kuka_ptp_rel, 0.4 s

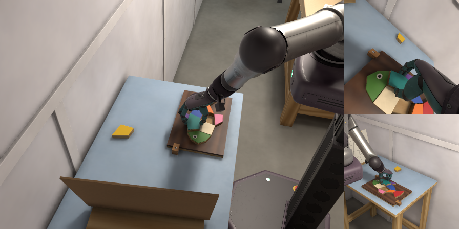R joints -58 83 -36 119 -11 -48 60, 435 122 44, 0 0 -100, 98 19 0, 43, tips 15 18 124, 24 75 125, 6 77 125, -10 43 56, -22 41 51. Torso joints 881. Base. Camera 204 923 909, 26 -66 -71, -92 -38 1

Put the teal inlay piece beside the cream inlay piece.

PTP_REL {A1 -0.02, A2 -1.08, A3 -0.32, A4 0.75, A5 -0.70, A6 0.13, A7 0.00}
GRIP(52.0)
SET_thumb({thumb_x 0.6, thumb_y -17.6, thumb_z 2.3})
SET_index({index_x 0.3, index_y 11.5, index_z 1.1})
SET_middle({middle_x 0.8, middle_y 13.6, middle_z 2.3})
